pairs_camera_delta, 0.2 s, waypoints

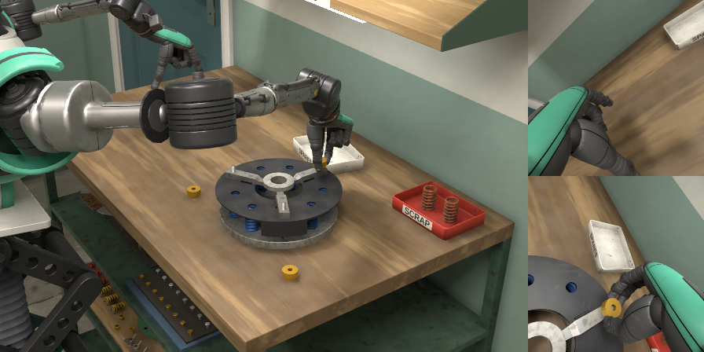R 111 -30 1501, -1 88 47, 33 -44 83, 18, tips 14 29 124, 23 63 125, 6 61 125, -10 43 56, -22 42 51. L -194 -220 1736, 1 88 48, -83 27 -48, 72, tips 16 13 123, 15 -106 124, 6 -43 74, -10 -40 66, -22 -39 59. Base. Camera 796, 0 -87 -48

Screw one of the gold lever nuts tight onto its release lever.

R: position x=-2 y=+3 z=+3 rotation rx=-0.3 ry=+17.3 rz=+9.1 grip=-15 thumb thumb_x=+4 thumb_y=+20 thumb_z=-6 index index_x=-2 index_y=-12 index_z=-4 middle middle_x=+0 middle_y=-7 middle_z=-3 ring ring_x=+0 ring_y=-1 ring_z=+0 little little_x=+1 little_y=-1 little_z=+1 | L: position x=+1 y=+0 z=+0 rotation rx=-0.3 ry=+0.1 rz=+0.0 grip=-1 thumb thumb_x=+0 thumb_y=+0 thumb_z=+0 index index_x=+0 index_y=+0 index_z=+0 middle middle_x=+0 middle_y=+0 middle_z=+0 ring ring_x=+0 ring_y=+0 ring_z=-1 little little_x=+0 little_y=+0 little_z=-1 | base forward=+0 left=+0 turn_left=+0.0
